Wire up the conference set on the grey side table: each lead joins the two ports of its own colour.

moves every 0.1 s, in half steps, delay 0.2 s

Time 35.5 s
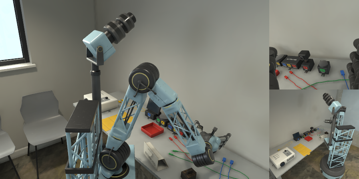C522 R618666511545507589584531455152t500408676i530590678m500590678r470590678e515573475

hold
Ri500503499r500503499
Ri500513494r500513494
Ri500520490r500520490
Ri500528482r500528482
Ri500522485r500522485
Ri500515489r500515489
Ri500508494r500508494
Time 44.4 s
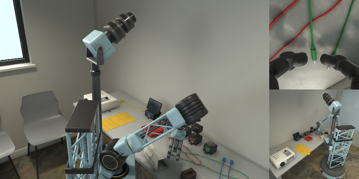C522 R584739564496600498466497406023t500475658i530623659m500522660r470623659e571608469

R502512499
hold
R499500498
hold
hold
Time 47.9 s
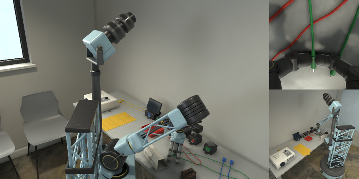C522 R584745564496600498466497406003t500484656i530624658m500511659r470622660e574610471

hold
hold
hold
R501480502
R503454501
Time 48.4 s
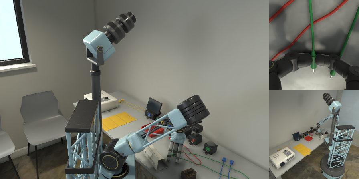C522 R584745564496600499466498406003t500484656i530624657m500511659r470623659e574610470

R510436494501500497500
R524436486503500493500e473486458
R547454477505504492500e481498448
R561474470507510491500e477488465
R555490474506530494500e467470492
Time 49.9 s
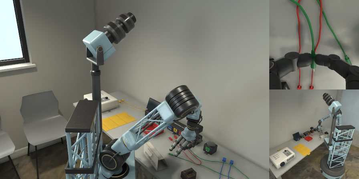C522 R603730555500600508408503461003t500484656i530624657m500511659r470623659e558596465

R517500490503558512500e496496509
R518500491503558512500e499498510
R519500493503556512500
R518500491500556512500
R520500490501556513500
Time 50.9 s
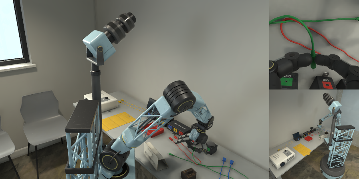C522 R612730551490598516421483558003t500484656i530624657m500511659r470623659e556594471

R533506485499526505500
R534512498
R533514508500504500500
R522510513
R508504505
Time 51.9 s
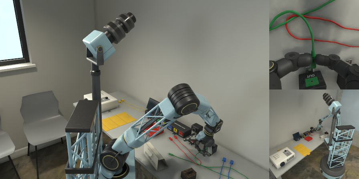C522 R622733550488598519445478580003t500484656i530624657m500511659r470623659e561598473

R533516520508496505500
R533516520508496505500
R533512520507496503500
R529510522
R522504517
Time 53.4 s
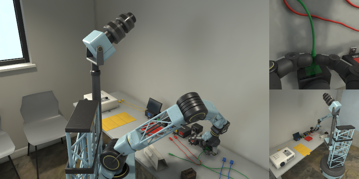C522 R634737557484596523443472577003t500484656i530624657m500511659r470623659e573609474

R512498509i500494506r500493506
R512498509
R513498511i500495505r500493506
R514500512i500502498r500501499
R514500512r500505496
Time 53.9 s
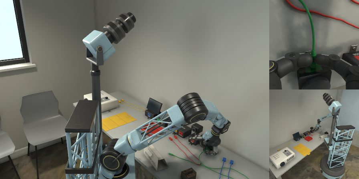C522 R635737559484596523443472577003t500485656i530621660m500511659r470618663e574610475

Rr500507494
hold
R509498507
R505498504
R504500502
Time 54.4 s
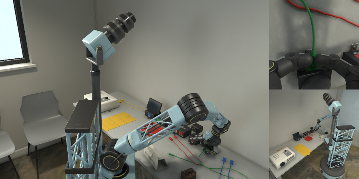C522 R636737559484596523443472577003t500485656i530620661m500511659r470620661e575611476

hold
hold
R500500500
R496500498
hold
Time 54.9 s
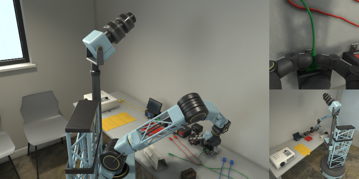C522 R636737559485596524443472577003t500485656i530620661m500511659r470619662e574610476

R496500498
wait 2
R499498498t500507496i500502498m500487493r500502498
R500498500t500500499i500501500m500499500r500501500
R500498500t500499500m500501500
R500494500i500501499r500501499
R492482495t500499500r500500501
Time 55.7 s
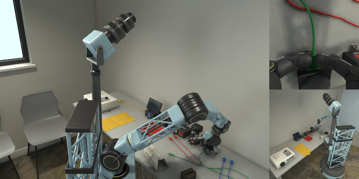C522 R636736559484596523443472577004t500484657i530619662m500511660r470618663e574610475

R485466490502498499500t500498500m500501500r500505496
R474450492500490493500t500494500i500499501m500505500r500503498
R469444500501482486500t500491500i500502498m500510500r500504497
R461456516501478478500t500491501i500503497m500511500r500507494
R454478528498474473500t500495501i500504497
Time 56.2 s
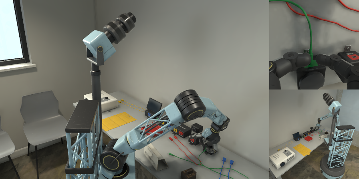C522 R632729558487596523439474575011t500480657i530620661m500514660r470618663e570605474

R444490543498466466500i500503497r500505495
R436494552497458460500
R430496554495452461500i500501499r500502498
R427498557496448465500r500503497
R429498556493444476500r500503497
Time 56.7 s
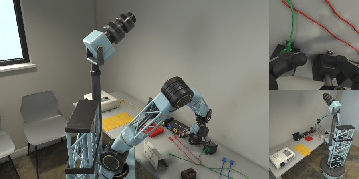C522 R619724567508597521415496553027t500474658i530624657m500524660r470620661e555592479

R429498556491440489500r500505496
R431500560488438503500
R430502563487440513500r500505496
R428504564487444517500r500504496
R427506565489450516500r500502498
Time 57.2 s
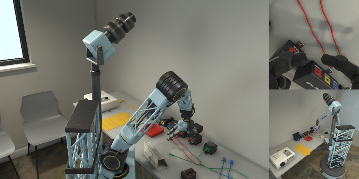C522 R601724582510598519400509503027t500474658i530625657m500524660r470622659e549587485

R430512563492462510500
R437518554493476504500
R457524537497488502500
R477528521
R494520506
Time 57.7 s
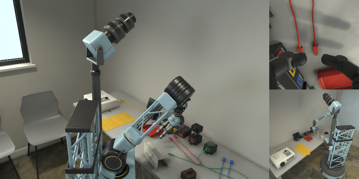C522 R583727597496599511405500469027t500474658i530625657m500524660r470625657e561596493

hold
hold
hold
R501512502500510500500
R502526503502520499500
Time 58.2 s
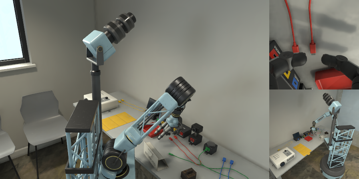C522 R582730598495599511405499468027t500474658i530625657m500524660r470625657e563598497

R502536503502530499500
R504540502500530500500
R503544501499520498500
R501544502
R500536500
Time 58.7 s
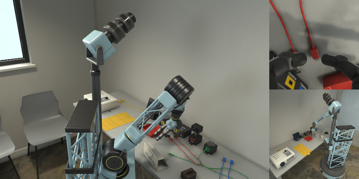C522 R582738599498599512401499488027t500474658i530625657m500524660r470625657e562598501

R500526500
R500514500
hold
Rt500499501
hold
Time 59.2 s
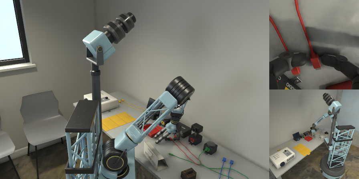C522 R582744599499599512401500489026t500474657i530625657m500524659r470625657e564600505

Rt500501501m500500501
R500506500t500504501m500496501
R500508500
Rt500504501
R497506499t500503501m500496501
hold
Rt500503501m500496501
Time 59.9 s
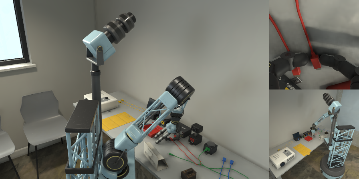C522 R583745599499599512401500489019t500477657i530625656m500520659r470625657e564600505

Rm500496501
Rt500502499i500498502m500495498r500499501
Rt500510495i500493506m500483491r500494505
Rt500517490i500493506m500473482r500493506
Rt500519489m500471480r500493506
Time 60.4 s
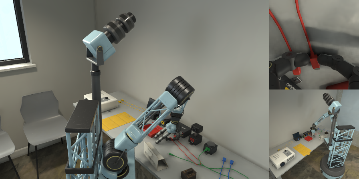C522 R582744599499599512401500489014t500479657i530625656m500516659r470625657e564600505

R500506500i500493506m500471481r500492506
R500506500502500499500t500519490m500471481r500492506
Rr500492506
Ri500493506m500471480r500492505
Ri500504496r500513489
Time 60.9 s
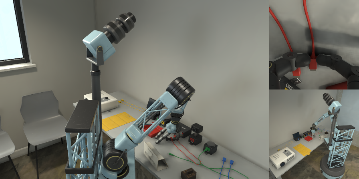C522 R582745599498599512401499489010t500481656i530624658m500514658r470616664e565601505

Ri500507494r500517485
Ri500509491
Ri500505495r500507493
Ri500498502m500470480r500499501
Ri500496504r500496504
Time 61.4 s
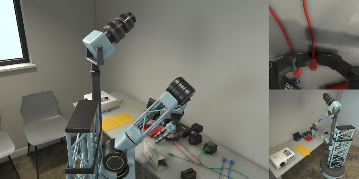C522 R582745599498599512401499489009t500481656i530629652m500514659r470628653e565600505

hold
hold
hold
hold
R500484500
R502462499500504500500
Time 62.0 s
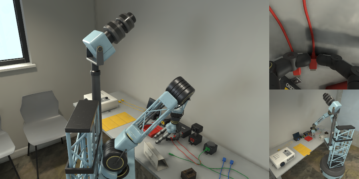C522 R582745599498599513401500489009t500481656i530626656m500514659r470626655e564600505

R505440492499518498500
R510436485499534498500
R520450474502546499500
R528470465502550499500
R533486457501552502500
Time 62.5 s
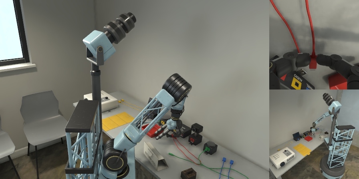C522 R583735597501599512400501501009t500482657i530625657m500514659r470626656e557594502

R531492458501554502500
R532496455501554502500
R534498456499552503500
R537502452499552503500
R540504450498548501500
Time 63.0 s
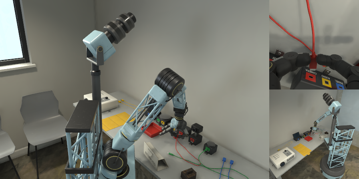C522 R591730588506599512411499546009t500482657i530625657m500514659r470626656e548587500

R535510453500534500500
R532518464500518500500
R532522483
R529518501
R519510508
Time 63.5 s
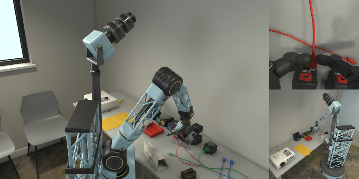C522 R601732576508599510432498574009t500482657i530625657m500514659r470626656e546586499

hold
hold
hold
R514506512
R528510523499500503500
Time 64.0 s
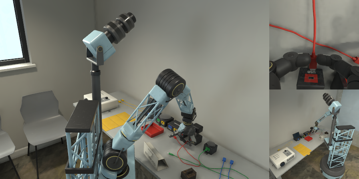C522 R605735577508599509433498574009t500482657i530625657m500514659r470626656e550588500

R536512530
R534508526499500503500
R525504518
R514502512
R510500508
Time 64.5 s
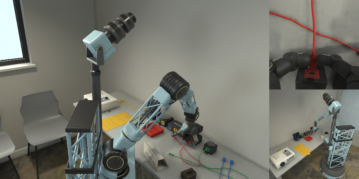C522 R611737582506599509433498574009t500482657i530625657m500514659r470626656e556593503

R509498507
hold
hold
R504500502
hold
